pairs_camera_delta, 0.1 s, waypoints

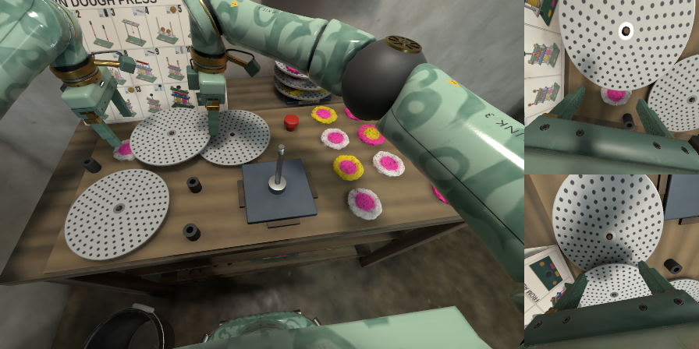R -124 -143 500, -18 59 79, 24 80 -55, 91. L -340 -116 491, 0 56 83, 13 82 -56, 91. Base. Head -7 56. Camera 429, 0 -56 -83

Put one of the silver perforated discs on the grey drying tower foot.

R: position x=-3 y=-2 z=+3 rotation rx=+0.1 ry=+2.7 rz=+4.8 | L: position x=+1 y=+1 z=+0 rotation rx=+0.1 ry=-0.4 rz=-0.5 | base forward=+0 left=+0 turn_left=+0.0 | head pan=+0.3 tilt=+0.0
